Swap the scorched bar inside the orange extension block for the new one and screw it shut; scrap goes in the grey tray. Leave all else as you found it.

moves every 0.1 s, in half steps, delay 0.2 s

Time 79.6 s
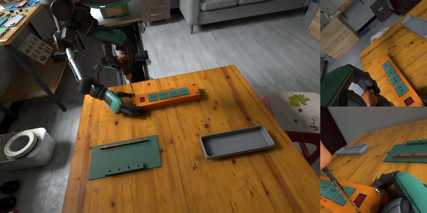C551 R461635366577555533540500408068t515506624i524590625m506589625r490543556l478542551e367599442 L458586370504600502400503505024t514473624i523435625m506433626r490457556l479462554e496501406

L496498505499616502500e589504520
L499500504499616502500
L499500504499616502500
L500500504499616502500e597490554
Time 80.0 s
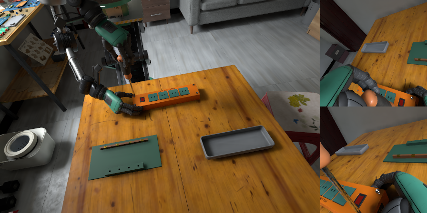C551 R461635366577555533540500408068t515506624i523590625m506588625r490543556l478542551e367599442 L457585370504600499434503575024t514473624i523435625m506433626r490457556l479462554e511499411

L500498504501616503500e598494562
L502498505501616503500e594502567
L504500506501614503500e579502566
L504500506499604502500
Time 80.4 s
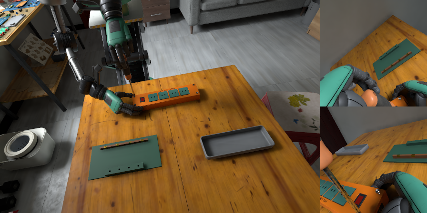C551 R461635366577555533540500408068t515506624i523590625m506589625r490543556l478542551e367599442 L457585371503600497500503600024t514473624i523435625m506433626r490457556l479462554e530498422

L504498501499580504500e523484535
L503496499500558504500
L503496497501546503500
L501498496499542502500e499490504
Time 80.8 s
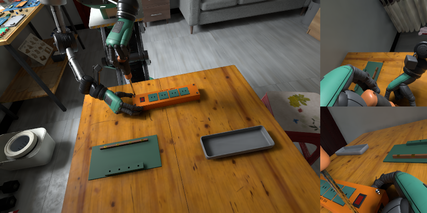C551 R461635366577555533540500408068t515506624i523590625m506589625r490543556l478542551e367599442 L457586372500600496564503576024t514473624i523435625m506433626r490457556l479462554e536495430

L501498498499544502500e524540499
L502500501500550500500e551586501
L504500501500558500500e554612500
L504500501500562500500e535608494
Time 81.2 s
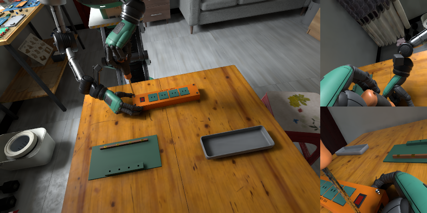C551 R461635366577555533540500408068t515506624i523590625m506588625r490543556l478542551e367599442 L457585372499600497585503552024t514473624i523435625m506433626r490457556l479462554e540501430

L504500500499570502500e514596486
L504500500501588503500
L504500500501606503500
L501500498499616502500
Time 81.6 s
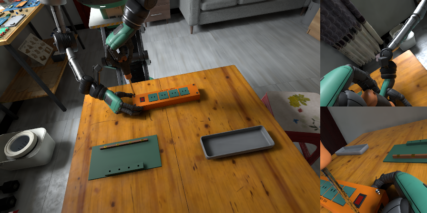C551 R461635366577555533540500408068t515506624i523590625m506589625r490543556l478542551e367599442 L458585372497600498600503505024t514473624i523435625m506433626r490457556l479462554e543521427

L499498497499618502500e421524428
L500498496500614500500
L501498496500608500500e408502438
L501500498499594497500e418492452
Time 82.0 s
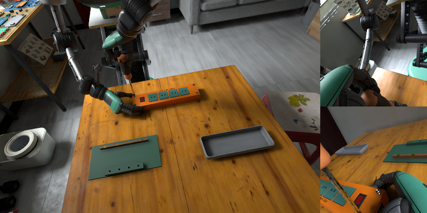C551 R461635366577555533540500408068t515506624i523590625m506588625r490543556l478542551e367599442 L459585372495600500579504439024t514473624i523435625m506433626r490457556l479462554e529527414

L499500497499576497500e430484466
L501500498499556497500
L501498498499540497500
hold
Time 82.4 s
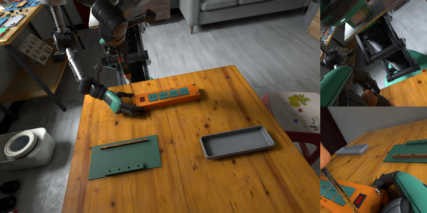C551 R461635366577555533540500408068t515506624i523590625m506589625r490543556l478542551e367599442 L459585371496600503530505405024t514473624i523435625m506433626r490457556l479462554e516526406

L500500500499506497500
hold
hold
L500502500498502499500
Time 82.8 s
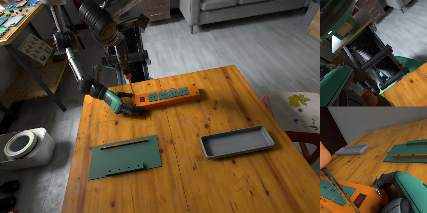C551 R461635366577555533540500408068t515506624i523590625m506588625r490543556l478542551e367599442 L459585371497600503517504402024t514473624i523435625m506433626r490457556l479462554e514526405

L500508500
L500510500
L500510500
L500512500
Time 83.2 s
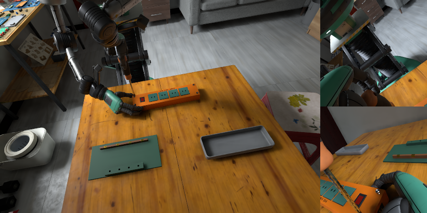C551 R461635366577555533540500408068t515506624i523590625m506589625r490543556l478542551e367599442 L459586371497600503516503401024t514473624i523435625m506433626r490457556l479462554e513526405

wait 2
L502506501
L502500501
L500496500
L500492500
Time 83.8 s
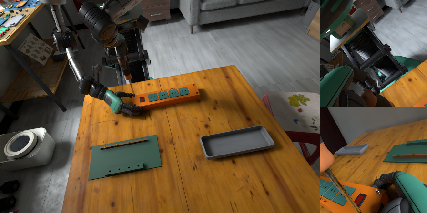C551 R461635366577555533540500408068t515506624i523590625m506589625r490543556l478542551e367599442 L459586371497600502516503401024t514473624i523435625m506433626r490457556l479462554e513526405

hold
hold
hold
hold
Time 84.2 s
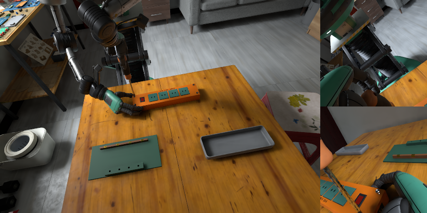C551 R461635366577555533540500408068t515506624i523590625m506589625r490543556l478542551e367599442 L459585371498600503516503401024t514473624i523435625m506433626r490457556l479462554e514526405

hold
L499502502
L499504502
L499508502
L500508500
L500506500
hold
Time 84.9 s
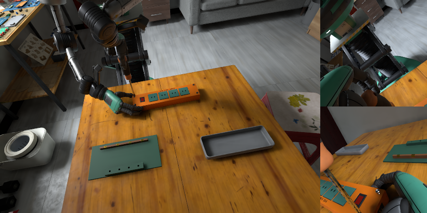C551 R461635366577555533540500408068t515506624i523591625m506589625r490543556l478542551e367599442 L459586371497600503516503401024t514473624i523435625m506433626r490457556l479462554e513527405

L500506500502500501500
hold
hold
L500502500
L500496500e500490500
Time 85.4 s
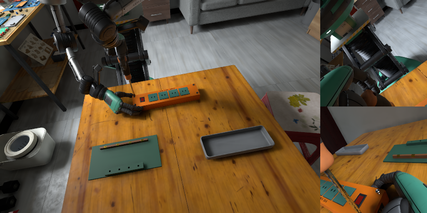C551 R461635366577555533540500408068t515506624i523590625m506589625r490543556l478542551e367599442 L459586371497600503516504401024t514473624i523435625m506433626r490457556l479462554e513527405

L500492500
L500490500
L500490500
hold
hold
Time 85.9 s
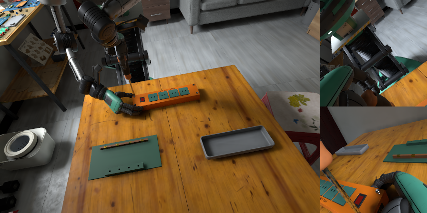C551 R461635366577555533540500408068t515506624i523590625m506589625r490543556l478542551e367599442 L459585371497600503516504401024t514473624i523435625m506433626r490457556l479462554e513525405

hold
L502504501500502500500
L502510501
L500512500
L500510500
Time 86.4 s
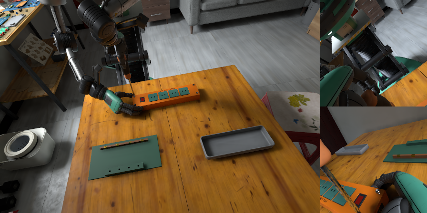C551 R461635366577555533540500408068t515506624i523590625m506589625r490543556l478542551e367599442 L459585371497600503516504401024t514473624i523435625m506433626r490457556l479462554e513526405

hold
L499502502499500502500
hold
hold
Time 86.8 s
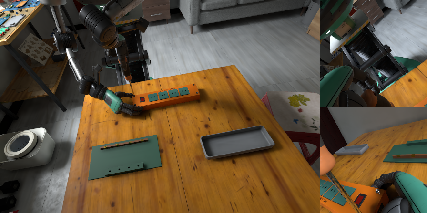C551 R461635366577555533540500408068t515506624i523590625m506589625r490543556l478542551e367599442 L459587371497600503515504401024t514473624i523435625m506433626r490457556l479462554e513527405

L500502500500492500500
L501504503500480500500
L501504503501464498500
L500504504501450498500e538500517
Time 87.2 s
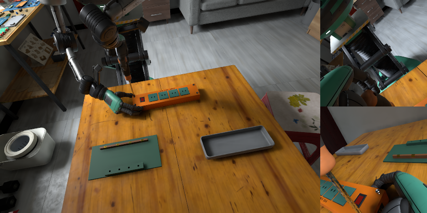C551 R461635366577555533540500408068t515506624i523590625m506589625r490543556l478542551e367599442 L459587371496600503519504402024t514473624i523435625m506433626r490457556l479462554e515527406

L499504504500434500500
L500504504500420500500e569496538
L500504506500406500500
L498504506500394500500e582490558
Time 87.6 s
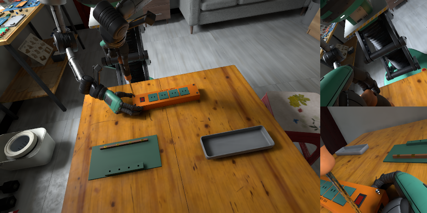C551 R461635366577555533540500408068t515506624i523590625m506589625r490543556l478542551e367599442 L458587371496600501554503416024t514473624i523435625m506433626r490457556l479462554e525527411

L496504505500388500500
L497504503500390500500e569474566
L497504503500396500500
L495504502500402500500e532446545
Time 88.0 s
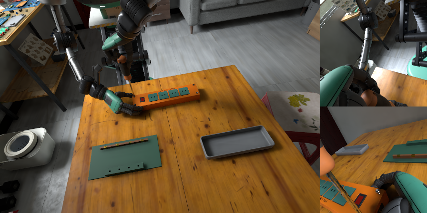C551 R461635366577555533540500408068t515506624i523590625m506589625r490543556l478542551e367599442 L458587372497600498596503473024t514473624i523435625m506433626r490457556l479462554e540523423

L495504502500414500500e509430527
L497504501499428502500
L497504501500438500500e488440508
L497506503500440500500e491474501
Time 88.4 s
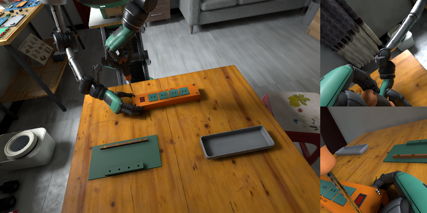C551 R461635366577555533540500408068t515506624i523590625m506589625r490543556l478542551e367599442 L457587372499600496593503537024t514473624i523435625m506433626r490457556l479462554e543511430

L497506503501436498500e505516498
Re502498501 L497506501501430498500e510550491
L499506497500422500500
L498506495500408500500
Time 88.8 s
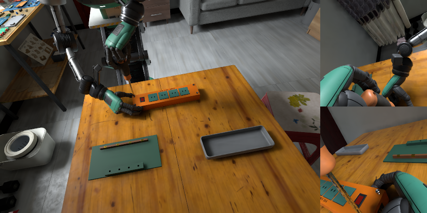C551 R461635366577555533540500408068t515506624i523590625m506589625r490543556l478542551e367599442 L456587372500600496569503572024t514473624i523435625m506433626r490457556l479462554e543511429

L498506495499396497500
L498506495499390497500e427510428
L498506493499388497500
L500506496501388498500e401502430
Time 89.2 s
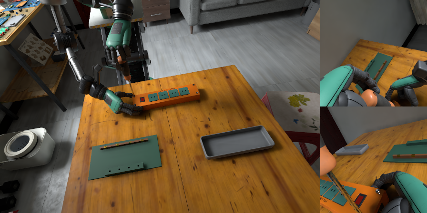C551 R461635366577555533540500408068t515506624i523590625m506589625r490543556l478542551e368599442 L456587371502600496511503599024t514473624i523435625m506433626r490457556l479462554e535515420

L501506496501388498500e397502440
L503506497501388496500e408512450
L503506499501388496500e408496461
L504506500501388496500e410486471
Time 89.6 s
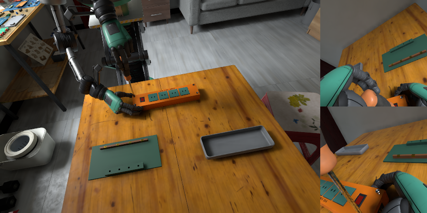C551 R461635366577555533540500408068t515506624i523590625m506589625r490543556l478542551e368599442 L456587370503600499438503578024t514473624i523435625m506433626r490457556l479462554e517516408

L505506498501390496500e424488481
L504506500501400498500e437494486
L504506500501412498500e451484493
L504504501501432498500e467486497
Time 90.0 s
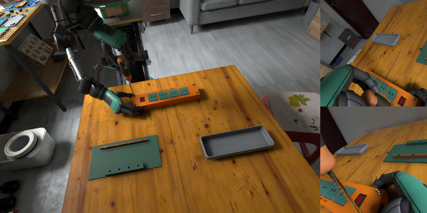C551 R461635366577555533540500408068t515506624i523590625m506589625r490543556l478542551e368599442 L457587369503600502401503513024t514473624i523435625m506433626r490457556l479462554e502514403

L502504501500450500500
L502496501500472500500
L502490501500492500500
L500488500500512500500
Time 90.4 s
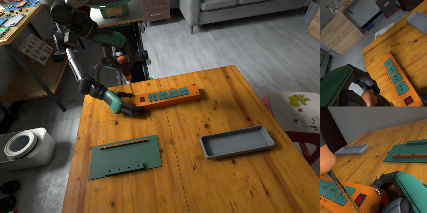C551 R461635366577555533540500408068t515506624i523590625m506589625r490543556l478542551e367599442 L458587369502600503405503470024t514473624i523435625m506433626r490457556l479462554e498512403

L497492501500526500500
L497496501500548500500
L496498500500568500500
L495498502500592500500e526464515
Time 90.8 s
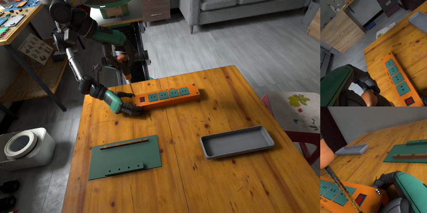C551 R461635366577555533540500408068t515506624i523590625m506589625r490543556l478542551e367599442 L458585369503600503402503481024t514473624i523435625m506433626r490457556l479462554e499510404

L495498502500606500500
L496498505500614500500
L498500506499616502500e572466535
L498500506501616503500
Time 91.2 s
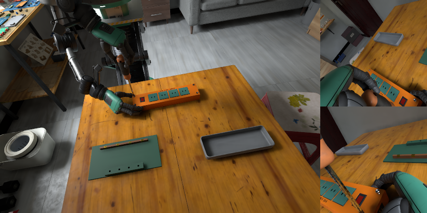C551 R461635366577555533540500408068t515506624i523590625m506589625r490543556l478542551e368599442 L457585369505600501416504554024t514473624i523435625m506433626r490457556l479462554e506504407

L499498508501616503500e591480551
L499498508499616502500e595488559
L500498506499616502500e597500564
L502500505499614502500e590508566
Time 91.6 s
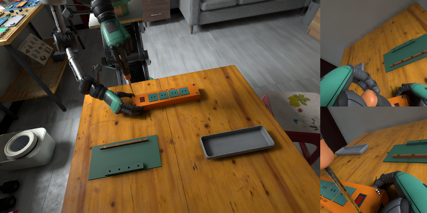C551 R461635366577555533540500408068t515506624i523590625m506589625r490543556l478542551e367599442 L456585371504600497483503598024t514473624i523435625m506433626r490457556l479462554e524499417

L504500506501610503500
L505498504500592504500e536488544
L503496499500568504500
L503496499501552503500
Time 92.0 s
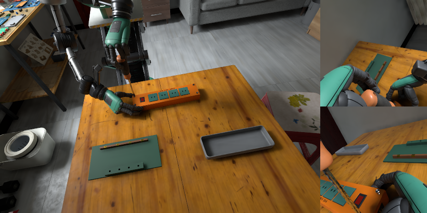C551 R461635366577555533540500408068t515506624i523590625m506589625r490543556l478542551e368599442 L456586372502600496549502587024t514473624i523435625m506433626r490457556l479462554e537499428

L503498499499546502500e500492506
L503498497499548502500e522530504
L503500499499552502500e544578502
L504500501500558500500e546606497
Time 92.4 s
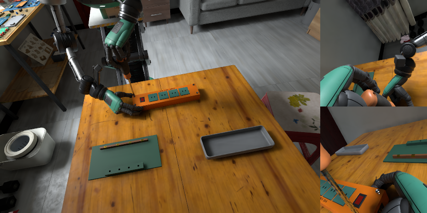C551 R461635366577555533540500408068t515506624i523590625m506589625r490543556l478542551e368599442 L456585372499600496581503559024t514473624i523435625m506433626r490457556l479462554e538498430

L506500502500562500500e532604495
L504500501502570501500e512596485
L504498500501588503500
L504500500499608502500
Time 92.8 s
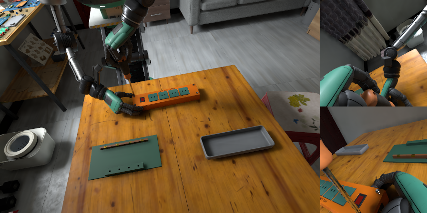C551 R461635366577555533540500408068t515506624i523590625m506589625r490543556l478542551e367599442 L457585372498600497598503520024t514473624i523435625m506433626r490457556l479462554e544518429

L503500497499618502500
L503500497499618502500e421520428
L501498496500614500500
L501498496500606500500
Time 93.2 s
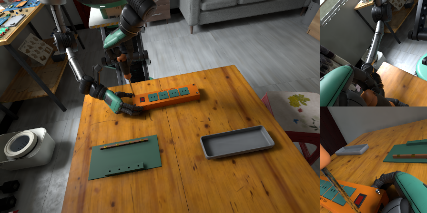C551 R461635366577555533540500408068t515506624i523590625m506589625r490543556l478542551e367599442 L458585372495600499589504454024t514473624i523435625m506433626r490457556l479462554e534527417

L501498496501592498500e416492452
L501500496499576497500
L501498496497558497500e448486475
L501500498499540497500
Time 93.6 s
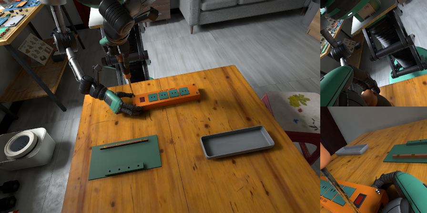C551 R461635366577555533540500408068t515506624i523590625m506589625r490543556l478542551e367599442 L459585371494600503533505406024t514473624i523435625m506433626r490457556l479462554e518527407

L501500498499520497500
L501500498
hold
hold
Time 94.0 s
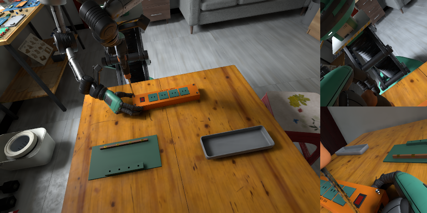C551 R461635366577555533540500408068t515506624i523590625m506589625r490543556l478542551e367599442 L459585371496600504516504401024t514473624i523435625m506433626r490457556l479462554e514527405

L500500500499500497500
L498502499
L498504499
L500506500500498500500
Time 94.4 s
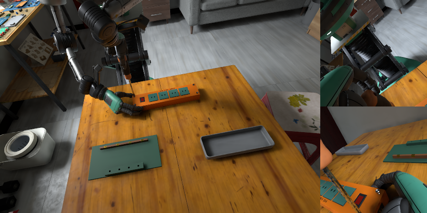C551 R461635366577555533540500408068t515506624i523590625m506589625r490543556l478542551e367599442 L459586371497600503515503401024t514473624i523435625m506433626r490457556l479462554e513527405

L502508501
L502508501
hold
L500506500
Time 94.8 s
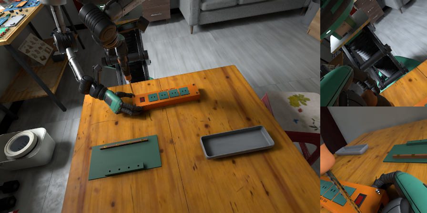C551 R461635366577555533540500408068t515506624i523590625m506589625r490543556l478542551e367599442 L459587371497600503516504401024t514473624i523435625m506433626r490457556l479462554e513527405

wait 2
L500504500498492499500
L500504500498480499500e515496506
L502504501500464500500
L501504503501450498500
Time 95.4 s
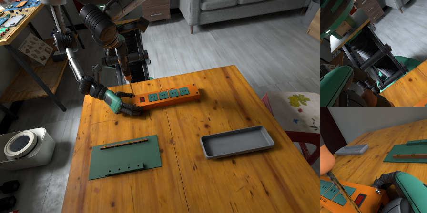C551 R461635366577555533540500408068t515506624i523590625m506589625r490543556l478542551e367599442 L459587371497600502522503403024t514473624i523435625m506433626r490457556l479462554e515527406

Rt504529497i498483500 L501504503501434498500e552500525
L500504504500420500500
L501504503500404500500e583494552
L500504504500394500500
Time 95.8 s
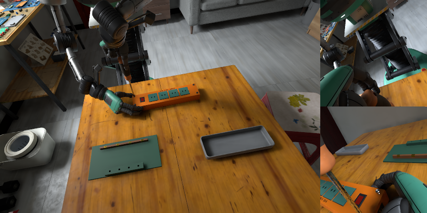C551 R461635366577555533540500408068t515506624i523590625m506589625r490543556l478542551e368599442 L459587371497600502555503416024t514473624i523435625m506433626r490457556l479462554e525527411

L500504504500390500500e579480566
L499504504498390499500
L497504503498394499500
L497504503500402500500e532448545
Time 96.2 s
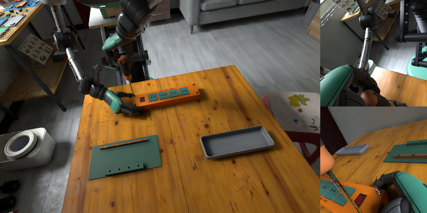C551 R461635366577555533540500408068t515506624i523590625m506588625r490543556l478542551e367599442 L458587371497600498599502483024t514473624i523435625m506433626r490457556l479462554e540523423

L497504501500414500500
L499504502500426500500
L499506504500434500500e496452511
L499506504500438500500e497484503
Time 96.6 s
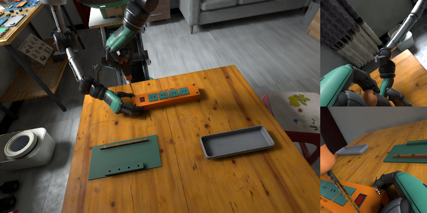C551 R461635366577555533540500408068t515506624i523590626m506588625r490543556l478542551e367599442 L458587371499600497593502538024t514473624i523435625m506433626r490457556l479462554e544512430

Re502500501 L497506503501434498500e505522498
L497506501501426498500e506540491
Rt503530497m500484498 L498506499499418497500
L499506497499406497500
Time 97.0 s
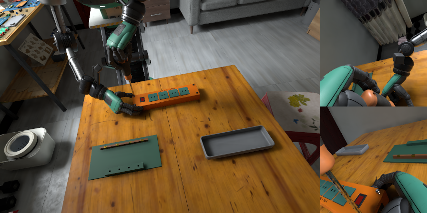C551 R461635366577555533540500408068t515506624i523590626m506588625r490543556l478542551e368599442 L457587372500600497567502575024t514473624i523435625m506433626r490457556l479462554e544513430

L497506497499396497500e443506437
L497506497498390499500
L498506495499388497500e412506424
L499506497501388498500
